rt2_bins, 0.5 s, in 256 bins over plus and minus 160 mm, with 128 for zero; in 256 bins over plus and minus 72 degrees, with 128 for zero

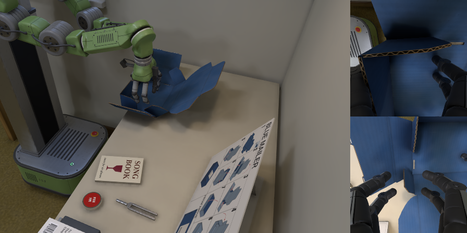R 597 -140 126, 4 7 -100, 2 100 7, 56, tips 18 -39 147, 18 33 147, -18 32 147, -18 -32 147. L 517 71 13, 7 -1 -100, 100 -2 7, 80, tips 18 50 146, 18 -46 146, -18 -46 146, -18 57 146. Base. Camera 922 -951 802, -18 72 -67, 95 30 6

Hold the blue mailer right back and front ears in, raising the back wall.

0 128 129 102 128 128 128 171 128 132 128 128 125 128 128 126 128 128 130 128 128 128 128 128 128 128 129 128 129 128 128 127 128 128 127 128 128 128 128 128 128 128
